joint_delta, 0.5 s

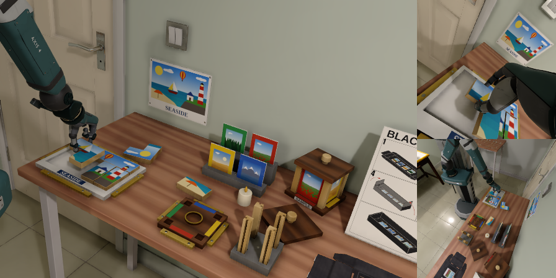R joints -85 32 119 -9 12, 84 534 70, -12 3 -99, 24 97 0, 27, tips 15 18 124, 15 75 125, 6 45 63. Torso joints 618. Base. Camera 653 -331 664, -19 86 -48, 96 27 11

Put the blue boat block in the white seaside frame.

R497517503481503485t501514497i501486497m500500500 B500500500
